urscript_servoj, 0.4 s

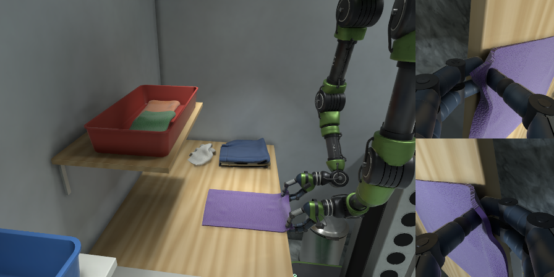R joints -103 -18 57 -73 -95 -33, 262 -122 21, 69 0 -72, -72 11 -69, 0, tips 0 -9 146, 12 4 146, -12 5 148. L joints -99 -13 53 -79 -91 -39, 264 75 21, 69 0 -72, 72 2 69, 0, tips 0 7 147, 12 -10 148, -12 -9 147. Torso joints 810. Base. Camera 469 963 806, 13 -89 -43, -99 -14 0
servoj([-1.7910, -0.3075, 0.9900, -1.2737, -1.6641, -0.5739]) # right
rq_move(255) # right
set_thumb([0.000, -0.009, 0.146]) # right
set_index([0.012, 0.004, 0.146]) # right
set_middle([-0.012, 0.005, 0.148]) # right
servoj([-1.7219, -0.2214, 0.9291, -1.3760, -1.5954, -0.6788]) # left
rq_move(255) # left
set_thumb([0.000, 0.007, 0.147]) # left
set_index([0.012, -0.010, 0.148]) # left
set_middle([-0.012, -0.009, 0.147]) # left
set_torso([0.810])
set_base([0.000, 0.000, 0.0000])

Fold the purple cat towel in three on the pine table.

servoj([-1.4534, -0.4633, 1.3593, -1.3648, -1.3700, -0.8618]) # right
set_thumb([0.000, 0.026, 0.123]) # right
set_index([0.012, -0.020, 0.132]) # right
set_middle([-0.012, -0.025, 0.130]) # right
servoj([-1.4747, -0.3828, 1.3173, -1.3861, -1.3412, -0.9593]) # left
set_thumb([0.000, -0.028, 0.122]) # left
set_index([0.012, 0.020, 0.131]) # left
set_middle([-0.012, 0.018, 0.132]) # left
